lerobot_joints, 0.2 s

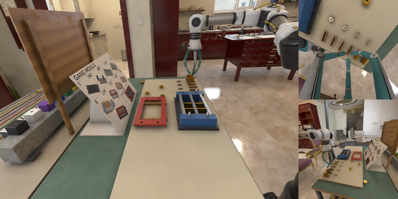R joints 71 123 -67 96 -76 89 -102, 237 -656 100, 0 2 -100, -21 -98 -2, 20, tips 0 -17 199, 14 8 199, -14 9 200. Torso joints 256. Base. Camera 606 230 417, -8 -88 -47, -99 12 -6
{"j1.pos": 70.8, "j2.pos": 123.0, "j3.pos": -67.5, "j4.pos": 96.4, "j5.pos": -75.5, "j6.pos": 88.6, "j7.pos": -102.1, "grip.pos": 12, "thumb_x.pos": 0.0, "thumb_y.pos": -16.6, "thumb_z.pos": 199.5, "index_x.pos": 14.5, "index_y.pos": 8.0, "index_z.pos": 199.3, "middle_x.pos": -14.4, "middle_y.pos": 8.5, "middle_z.pos": 199.9, "t1.pos": 255.6, "forward.pos": 0.0, "left.pos": 0.0, "turn_left.pos": 0.0}

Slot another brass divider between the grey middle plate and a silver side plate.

{"j1.pos": 71.1, "j2.pos": 122.3, "j3.pos": -70.9, "j4.pos": 89.8, "j5.pos": -76.7, "j6.pos": 86.6, "j7.pos": -108.6, "grip.pos": 12, "thumb_x.pos": 0.0, "thumb_y.pos": -16.5, "thumb_z.pos": 199.5, "index_x.pos": 14.2, "index_y.pos": 8.0, "index_z.pos": 199.2, "middle_x.pos": -14.3, "middle_y.pos": 8.4, "middle_z.pos": 199.9, "t1.pos": 255.8, "forward.pos": 0.0, "left.pos": 0.0, "turn_left.pos": 0.0}
